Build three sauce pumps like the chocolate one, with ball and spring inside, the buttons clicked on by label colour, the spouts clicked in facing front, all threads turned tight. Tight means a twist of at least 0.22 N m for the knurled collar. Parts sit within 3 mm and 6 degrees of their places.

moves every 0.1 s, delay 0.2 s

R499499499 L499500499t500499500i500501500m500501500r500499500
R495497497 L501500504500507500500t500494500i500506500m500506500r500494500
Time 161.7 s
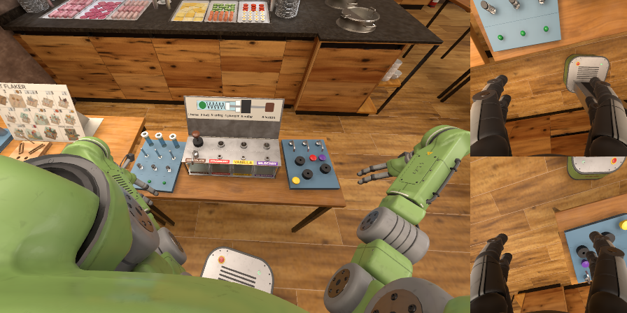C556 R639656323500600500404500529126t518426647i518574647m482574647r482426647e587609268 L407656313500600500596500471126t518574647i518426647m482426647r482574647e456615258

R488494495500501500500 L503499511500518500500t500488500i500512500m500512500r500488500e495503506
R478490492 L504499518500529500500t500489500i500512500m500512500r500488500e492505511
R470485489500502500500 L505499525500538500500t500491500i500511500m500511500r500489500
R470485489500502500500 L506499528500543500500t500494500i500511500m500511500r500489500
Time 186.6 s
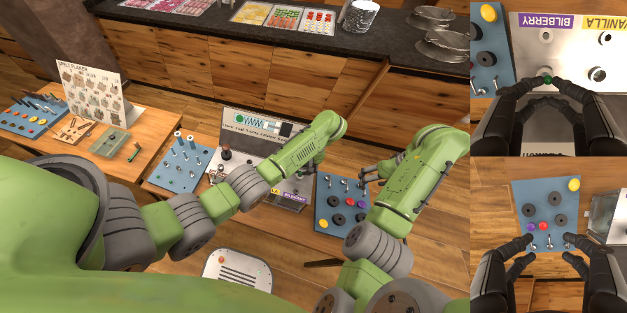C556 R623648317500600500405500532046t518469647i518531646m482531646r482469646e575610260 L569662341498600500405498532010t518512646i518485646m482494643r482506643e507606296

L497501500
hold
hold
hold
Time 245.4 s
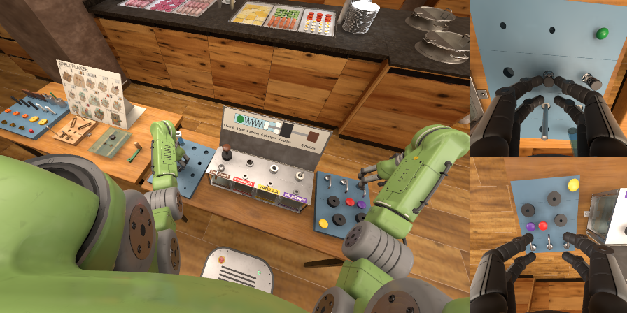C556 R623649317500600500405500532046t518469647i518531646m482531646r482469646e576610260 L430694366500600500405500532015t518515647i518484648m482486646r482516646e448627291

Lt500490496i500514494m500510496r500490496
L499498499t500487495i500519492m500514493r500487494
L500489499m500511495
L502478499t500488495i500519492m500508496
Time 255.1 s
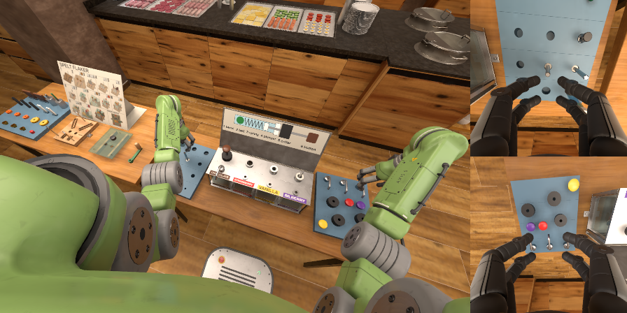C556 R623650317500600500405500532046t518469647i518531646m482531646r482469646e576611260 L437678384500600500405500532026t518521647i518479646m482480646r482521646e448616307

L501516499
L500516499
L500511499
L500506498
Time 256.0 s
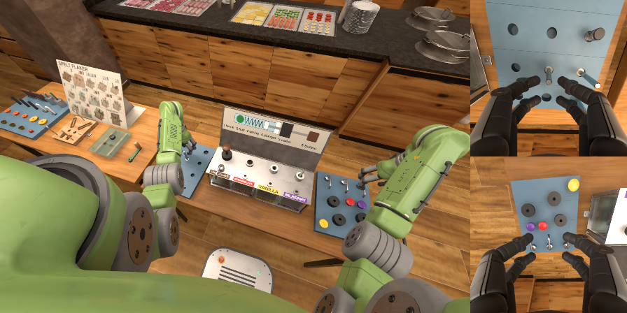C556 R623649316500600500405500532046t518469647i518531646m482531646r482469646e576610260 L437685384500600500405500532026t518521647i518479646m482480646r482521646e448619307

hold
hold
L501499498
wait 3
L498499500t500494499i500505500m500504500r500495500
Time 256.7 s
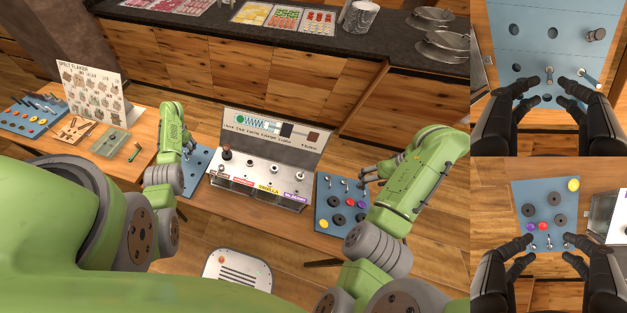C556 R623649316500600500405500532046t518469647i518531646m482531646r482469646e576610260 L437685383500600500405500532026t518521647i518479646m482480646r482521646e448619307

hold
Lt500494500i500505500
Lt500496500i500505500m500504500r500495500
Lt500496500i500505500m500504500r500495500
Lt500495500i500505500r500495500
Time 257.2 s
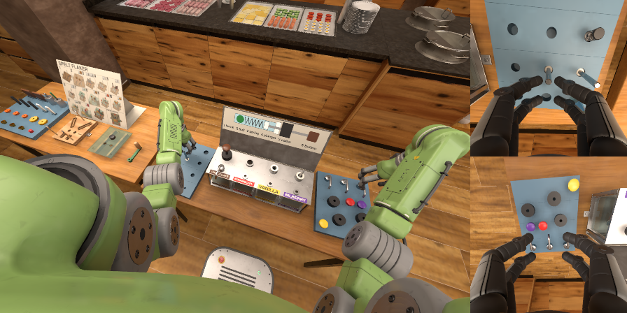C556 R623649316500600500405500532046t518469647i518531646m482531646r482469646e576610260 L437685384500600500405500532015t518515646i518484647m482483646r482516646e448619307

Lt500495500i500505500m500504500r500495500
Lt500495500i500505500m500504500r500495500
Lt500501500i500500499r500495500
L499500499i500500499m500504500r500495500
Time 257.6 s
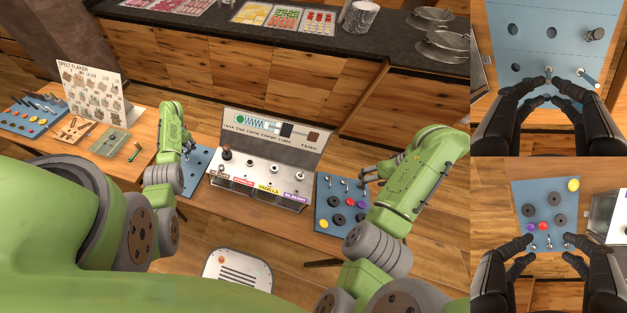C556 R623649316500600500405500532046t518469647i518531646m482531646r482469646e576610260 L437685384500600500405500532007t518511647i518488647m482488646r482511647e448619307

Lm500504500r500495500
Lm500504501
Lm500504500
Lt500494498i500507497m500507497r500492496
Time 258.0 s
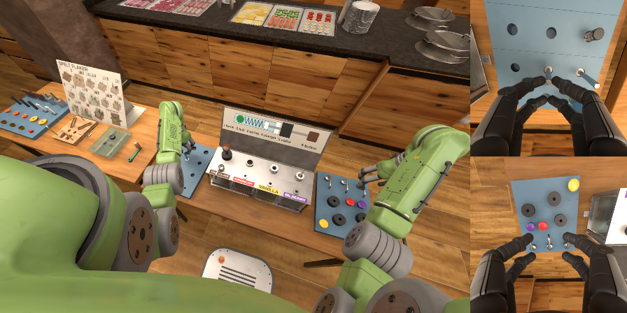C556 R623649316500600500405500532046t518469647i518531646m482531646r482469646e576610260 L437685384500600500405500532009t518512647i518487647m482491647r482506647e448619307

Lt500484493i500522490m500521488r500477487
L500497499t500476487i500532481m500531479r500467477
L500489499
L502480499i500531481m500531480r500468478
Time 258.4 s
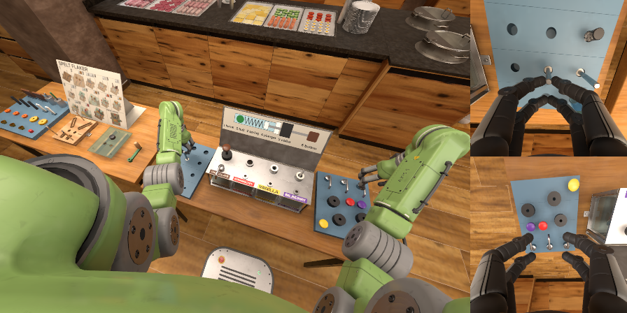C556 R623649316500600500405500532046t518469647i518531646m482531646r482469646e576610260 L437685384500600500405500532004t518510646i518490646m482494646r482504646e448618307

L512474499t500478488i500532481m500531480r500468478
L525471499t500477487m500532479r500467477
L538467499500501500500t500476486i500534479m500533477r500465475
L546463500i500535478m500534477
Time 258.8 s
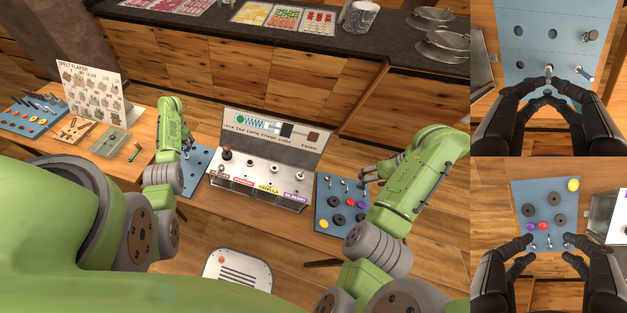C556 R623648316500600500405500532046t518469647i518531646m482531646r482469646e576610260 L441677384500600500405500532003t518509646i518490645m482494646r482504646e451616306

L549462500
L549462500
L549463500
L550465498
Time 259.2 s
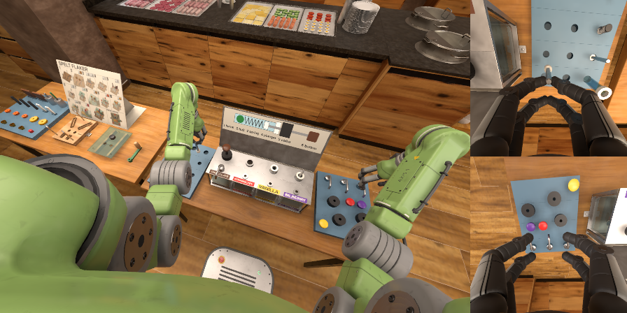C556 R623649317500600500405500532046t518469647i518531646m482531646r482469646e576610260 L460661384499600500406499533002t518509646i518490645m482494646r482503646e458610308

L552472492
L555480486
L556490481e523495495
L556496477e523499492
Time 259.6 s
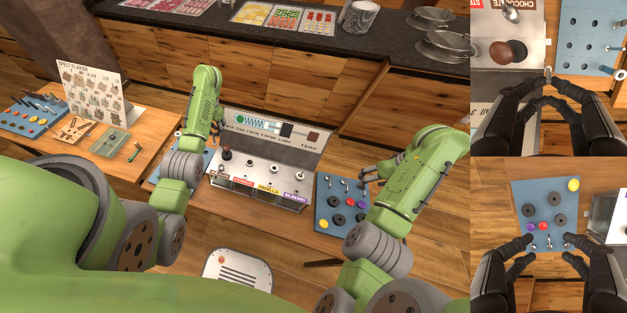C556 R623649316500600500405500532046t518469647i518531646m482531646r482469646e576610260 L483648382499600500406499533002t518509646i518490645m482494646r482503646e468604308

L556499475e523502492
L556499475e524501493
L556499475e524500494
L555500475e525499494
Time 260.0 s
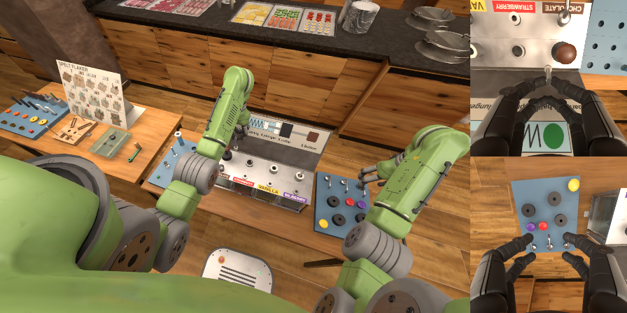C556 R623649316500600500405500532046t518469647i518531646m482531646r482469646e575610260 L508646372499600500406499533002t518509646i518490645m482494646r482503646e478604304

L555500476
L553499477
L542499481
L530499486
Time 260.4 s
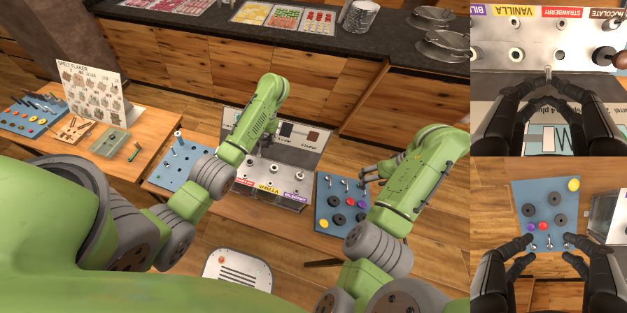C556 R623648317500600500405500532046t518469647i518531646m482531646r482469646e575610260 L533646362499600500406499533002t518509646i518490645m482494646r482503646e490603302

L517499491
L507499495
hold
L499499499
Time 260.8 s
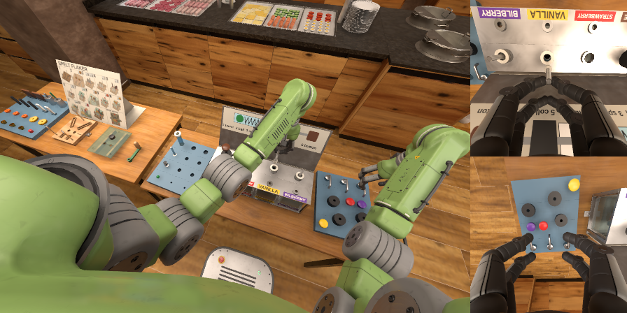C556 R623648317500600500405500532046t518469647i518531646m482531646r482469646e575610260 L545646357499600500406499533002t518509646i518490645m482494646r482503646e494603301

hold
hold
hold
hold
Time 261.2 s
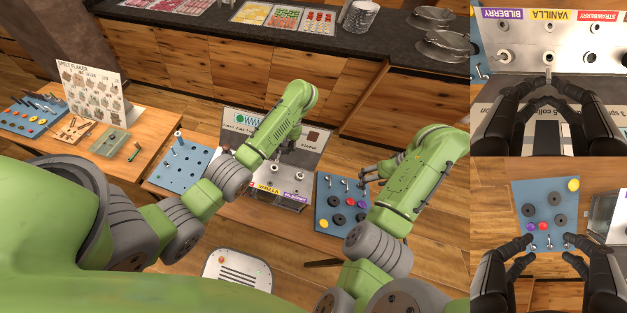C556 R623648316500600500405500532046t518469647i518531646m482531646r482469646e575610260 L546646356500600500406500533002t518509646i518490645m482494646r482503646e495603301

L497499499
hold
hold
L498499500
hold
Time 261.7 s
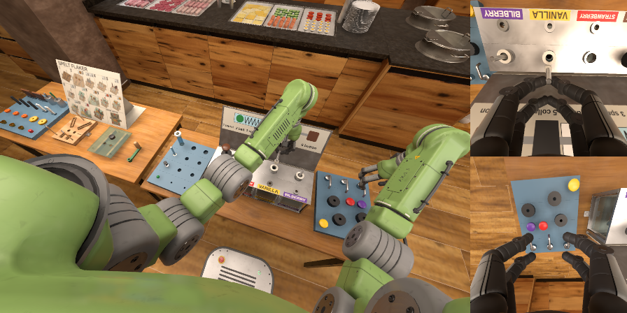C556 R623648316500600500405500532046t518469647i518531646m482531646r482469646e575610260 L545646356500600500406500533002t518509646i518490645m482494646r482503646e495603301

L497499499500500499500
L491500496497500492500
L483501493495500486500
L479503492494500483500
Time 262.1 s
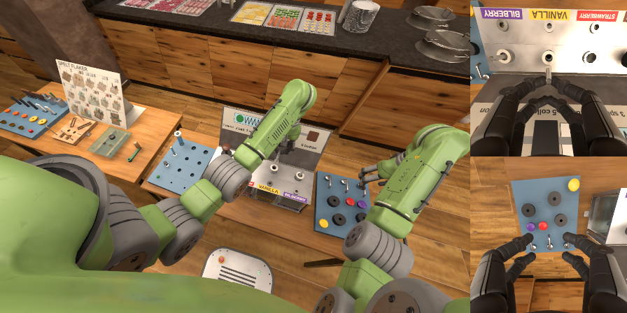C556 R623648316500600500405500532046t518469647i518531646m482531646r482469646e575610260 L544646356505600498406505533002t518509646i518490645m482494646r482503646e492605301

L482504491494500484500
L489505494496500490500
L496505498
L498503500
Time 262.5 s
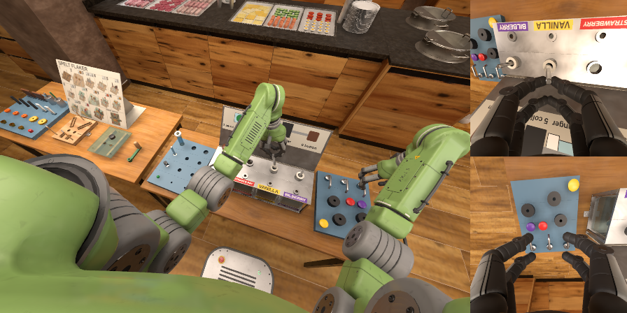C556 R623648317500600500405500532046t518469647i518531646m482531646r482469646e576610260 L539648353526596491409527532002t518509646i518490645m482494646r482503646e482613298

L498501500500500501500
L503499498503500507500
L509498495505500514500
L513498494506500517500
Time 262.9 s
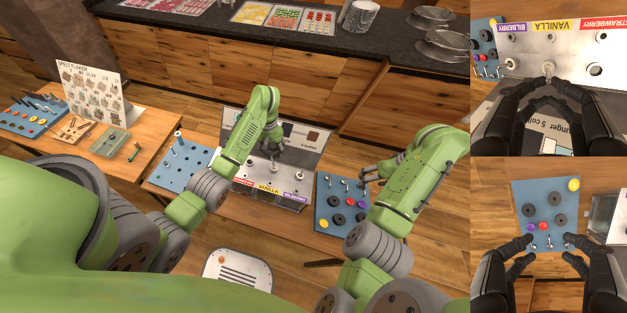C556 R623648316500600500405500532046t518469647i518531646m482531646r482469646e575610260 L538649353522597492408523532002t518509646i518490645m482494646r482503646e482613298

L513499494506500516500
L508500496504500510500
L502501498
hold
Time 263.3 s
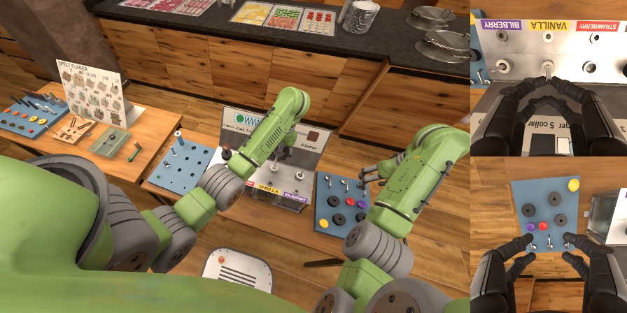C556 R623648317500600500405500532046t518469647i518531646m482531646r482469646e575610261 L543649351500600500406500533002t518509646i518490645m482494646r482503646e491607297

hold
L498501499500499500500t500487494i500519491m500519490r500480489
Lt500501500i500501500m500501500r500499500
Li500499500m500499500r500501500
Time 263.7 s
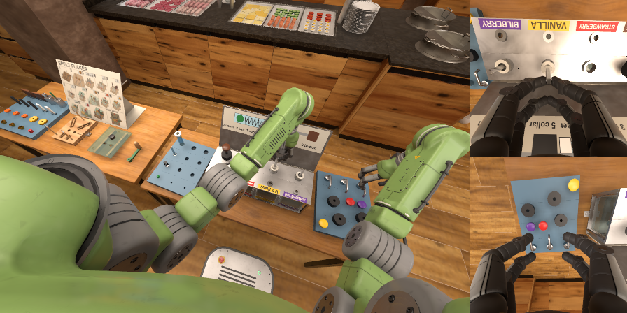C556 R623648317500600500405500532046t518469647i518531646m482531646r482469646e576610261 L543649351500600500405500532003t518509646i518490645m482494646r482504646e492607297

Lt500501500i500499500m500499500r500501500
Lt500501499i500498499m500499499r500501499
L498499500t500502499i500498499m500498499r500502499
L498492499t500505500i500494500m500494500r500509500
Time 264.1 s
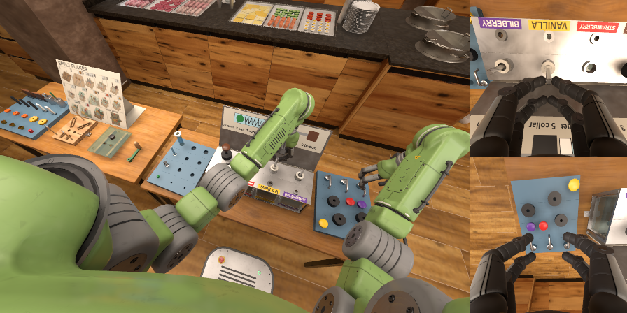C556 R623648317500600500405500532046t518469647i518531646m482531646r482469646e575610261 L543649351500600500405500532007t518512646i518488646m482491646r482506647e492607297

L499485499m500494501
L500486499t500502501i500496501m500495501r500508501
L500491499i500500501m500497500r500504500
L499496499500501500500m500498500
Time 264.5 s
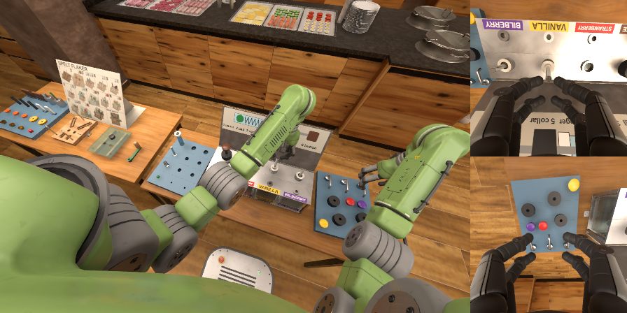C556 R623648317500600500405500532046t518469647i518531646m482531646r482469646e575610260 L543645351500600500405500532017t518516646i518483646m482486646r482514647e492604298

hold
Li500501500
hold
Lt500497500i500502500m500502500r500498500
L499499499t500495500i500505500m500505500r500496500
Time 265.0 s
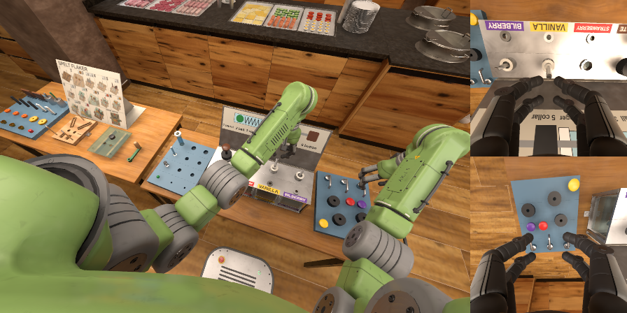C556 R623648317500600500405500532046t518469647i518531646m482531646r482469646e575610260 L543644351500600500406500533016t518515647i518484646m482484646r482516646e492604298

Lt500495500r500496500
Lt500495500i500505500m500505500r500495500
Lt500495500i500505500m500505500r500495500
Lt500495500i500505500m500505500r500495500
Lt500496500i500505500m500505500r500495500
